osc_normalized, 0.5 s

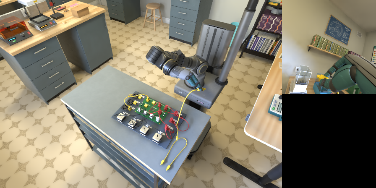R 544 177 1308, -12 77 -63, 53 59 61, 1, tips 15 29 105, 13 48 106, 6 38 53. Base. Camera 1006 303 1758, -51 -45 -73, -62 78 -5

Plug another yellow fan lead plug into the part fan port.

[-0.037, -0.006, 0.066, 0.000, 0.000, 0.000, 1.00, -0.006, 0.005, 0.001, 0.000, 0.000, 0.000, 0.000, 0.000, 0.000, 0.000, 0.000, 0.000]
